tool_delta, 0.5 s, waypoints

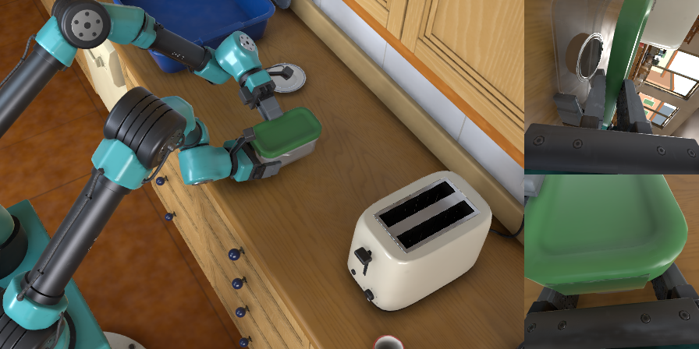R -18 1213 1004, 80 38 46, 50 0 -87, 78. L 2 1148 1076, 46 39 -79, 21 -92 -33, 17. Camera 1237, -2 79 61, 100 2 0

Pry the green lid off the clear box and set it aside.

R500500500500500500490 L500511495500500500483
